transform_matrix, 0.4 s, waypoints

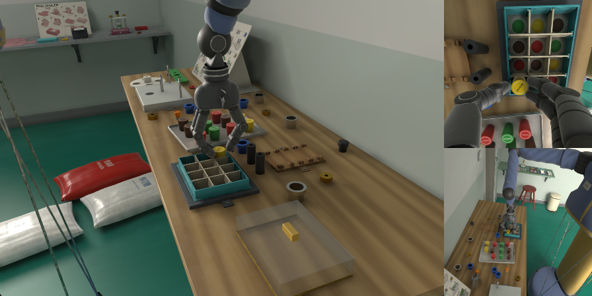R 559 -262 55, 0 0 -100, -93 38 0, 32, tips 0 -28 177, 15 27 178, -15 27 178. Camera 92 -931 460, 52 73 -45, 80 -60 -4
matrix: -0.379 -0.925 0.000 0.559 -0.925 0.379 0.001 -0.262 -0.001 0.000 -1.000 0.055; gripper: 0.032; thumb: 0.000 -0.028 0.177; index: 0.015 0.027 0.178; middle: -0.015 0.027 0.178

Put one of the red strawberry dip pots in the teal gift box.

matrix: -0.407 -0.913 0.000 0.561 -0.913 0.407 0.002 -0.253 -0.002 0.001 -1.000 0.084; gripper: 0.034; thumb: 0.000 -0.029 0.177; index: 0.015 0.028 0.178; middle: -0.015 0.028 0.178
